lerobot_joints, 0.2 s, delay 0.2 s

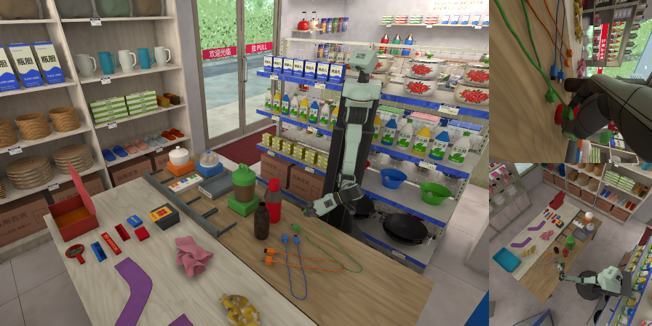R joints -7 15 106 -59 -96 -2, 572 -146 100, -32 -69 -65, 89 -46 5, 10, tips 19 36 148, 21 76 150, 8 53 76, -13 50 68. Torso joints 569. Base. Camera 1729 -18 1043, -80 -34 -49, -39 92 -1
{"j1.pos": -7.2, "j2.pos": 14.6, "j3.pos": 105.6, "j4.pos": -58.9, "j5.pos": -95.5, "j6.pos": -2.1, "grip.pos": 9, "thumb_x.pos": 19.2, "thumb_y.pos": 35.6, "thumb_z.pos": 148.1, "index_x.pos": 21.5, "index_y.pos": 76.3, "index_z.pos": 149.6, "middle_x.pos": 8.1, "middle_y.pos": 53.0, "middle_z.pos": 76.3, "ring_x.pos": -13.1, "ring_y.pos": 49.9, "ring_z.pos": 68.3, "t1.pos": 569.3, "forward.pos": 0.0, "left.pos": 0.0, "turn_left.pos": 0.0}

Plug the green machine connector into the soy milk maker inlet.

{"j1.pos": -13.9, "j2.pos": 20.1, "j3.pos": 108.0, "j4.pos": -64.1, "j5.pos": -96.0, "j6.pos": -12.3, "grip.pos": 0, "thumb_x.pos": 21.8, "thumb_y.pos": 59.8, "thumb_z.pos": 139.9, "index_x.pos": 24.6, "index_y.pos": 53.0, "index_z.pos": 141.1, "middle_x.pos": 8.1, "middle_y.pos": 53.5, "middle_z.pos": 75.8, "ring_x.pos": -14.1, "ring_y.pos": 51.8, "ring_z.pos": 67.6, "t1.pos": 569.3, "forward.pos": 0.0, "left.pos": 0.0, "turn_left.pos": 0.0}
